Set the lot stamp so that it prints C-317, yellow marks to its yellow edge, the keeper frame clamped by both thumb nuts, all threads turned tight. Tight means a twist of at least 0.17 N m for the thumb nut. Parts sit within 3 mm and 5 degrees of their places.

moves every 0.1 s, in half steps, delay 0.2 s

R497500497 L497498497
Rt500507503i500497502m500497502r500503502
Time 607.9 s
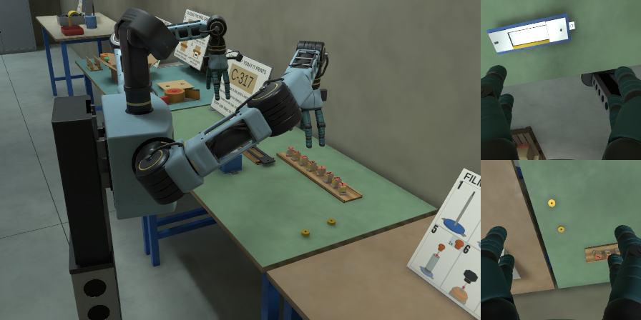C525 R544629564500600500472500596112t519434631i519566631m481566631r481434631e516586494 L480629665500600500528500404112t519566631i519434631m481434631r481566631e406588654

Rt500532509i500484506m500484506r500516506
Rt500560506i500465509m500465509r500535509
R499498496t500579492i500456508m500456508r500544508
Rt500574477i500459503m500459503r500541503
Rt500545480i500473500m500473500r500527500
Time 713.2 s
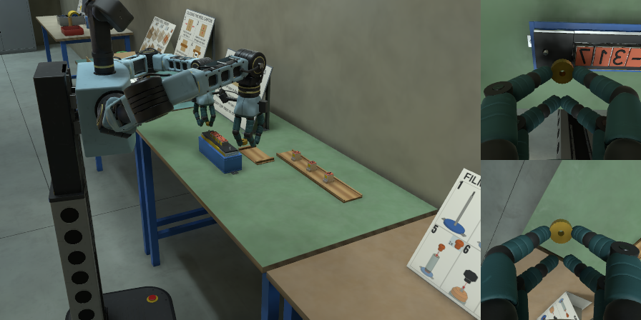C525 R505635565501600501550499587020t519482631i519519631m481511629r481489629e444590518 L465673702500600499547499412019t519519631i519484631m481493628r481506627e405624750

R453558434496516501500t500503499i499494498m500502500r500499500e442538464 Lt500492498i500513495m500502499r500498499
R447578465496508501500i499494498m500501500e454552467
R447592504499496502500t500504499i499493498m500499500e477580469
R452592542499484502500t500505498i499492497m500498499r500502499e508602477
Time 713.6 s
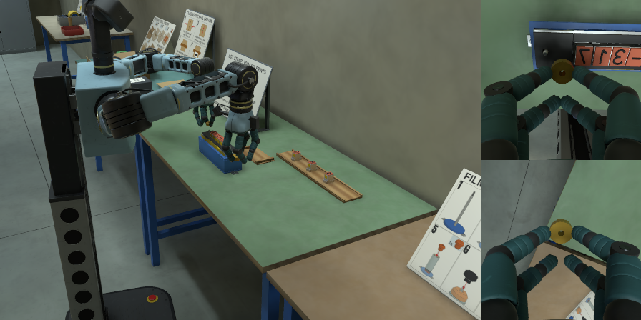C525 R499641549501600501561499579021t519482631i519519631m481512629r481488629e433597510 L465673702500600500547499412019t519519631i519484631m481493628r481507627e405624750

R462580571499476502500t500506498i499491497m500497499r500503499e538614487 Lt500493498i500512496m500501500r500499500
R469564590498468501500i499491497 Li500511496
R473552603498462501500i499490497m500498499
R472540609500456500500i499490497e575580525 Lm500500499
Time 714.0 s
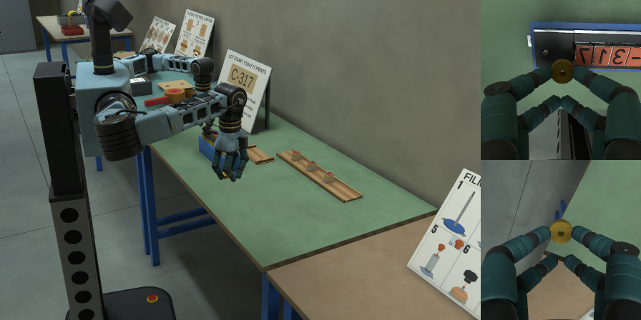C525 R492655552500600501558499582020t519482631i519518631m481511629r481489629e431609506 L465673702500600500547499412019t519519631i519484631m481493628r481507628e405624750

R471528612500452500500i499491497m500499500 Lt500494498
R472516609502450499500i499491497e578546541 Li500510496r500499500
R474508603502448499500e573512540 Lm500501500
R478498591500450500500i499492497m500501500e566472536 Lt500492498i500512496m500502500r500498499
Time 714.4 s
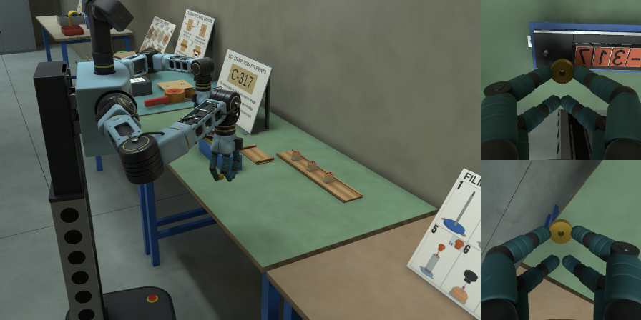C525 R488662568500600500539500592020t519482631i519518631m481509628r481491629e442623509 L466673703500600500547500412019t519519631i519484631m481492628r481507628e406624750

R482490578500450500500t500505499i499492498r500499501e553434533 Li500512495m500503499e502500501
R487484566500454500500i499492498e544428531
R494480552502458499500i499492498m500501501e533432528 Lt500493498i500512496m500501499
R496478538502462499500t500504499i499493498m500501501r500499500e524440527 Li500511496r500499500
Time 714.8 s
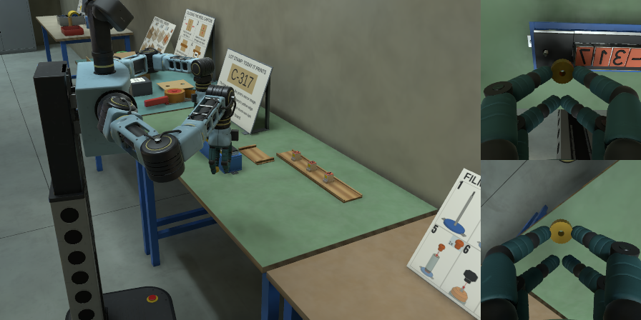C525 R484663583500600500512500599020t519482631i519518631m481509628r481491629e453623515 L465673703500600500547500412019t519519631i519484631m481493628r481507628e405624750

R498480530502466499500i499494498m500502501r500499500e517446522 Li500510497
R500480521500468500500t500503499i499495498m500502501r500498500e508446514 Lr500500499
R500482515500474500500i499495499m500503501r500497501e504450513 Lt500494498m500500501r500500499
R502482508500478500500i499496499e498456507
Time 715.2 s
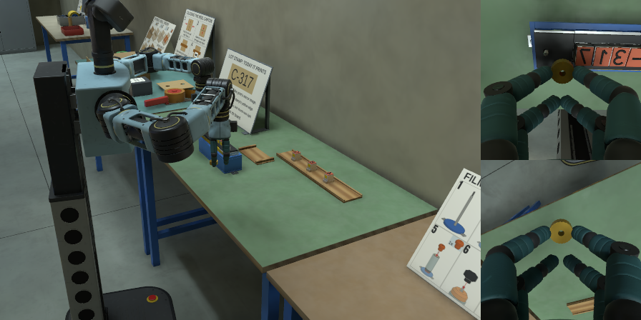C525 R484660591500600500490500600020t519482631i519519631m481510629r481489629e457613519 L465673703500600500547500412019t519519631i519484631m481492627r481507628e405623750

R503486503502482499500i499495498e496466507
R502488501502486499500i499494498m500500499r500501500e495472504
R502490499500490500500i499493498e497478503
R499492498500494500500t500504499i499493498m500498499r500502499e497482503
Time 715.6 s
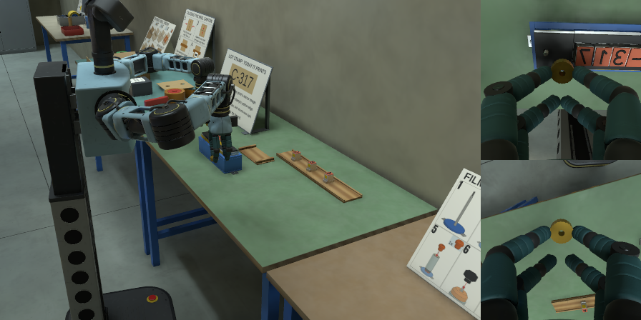C525 R484658593500600500477500597021t519482631i519519631m481513630r481487630e458606521 L465673703500600500547499412020t519519631i519483631m481492628r481507627e405623750

R499494498500496500500i499492498r500502499e499490502
Rt500505499i499492498m500498500
Ri499492498
Ri499492498
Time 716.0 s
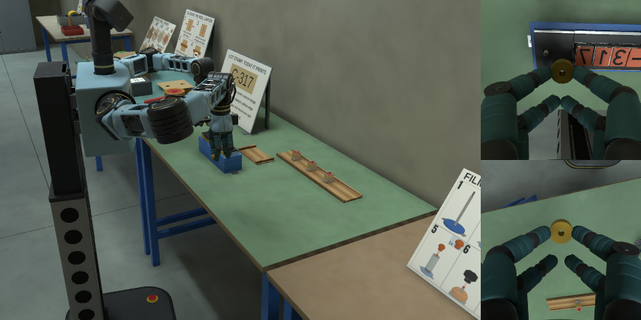C525 R485657593500600500473500596020t519482631i519519631m481512629r481489630e457603521 L465673703500600500547499412020t519519631i519484631m481492629r481507627e405623750

Rt500504498i499493498m500501500r500499500
Rt500503499i499495499m500502501r500498501
Ri499496499m500503501r500497501
R498500507500498500500i499494498m500501500r500499500
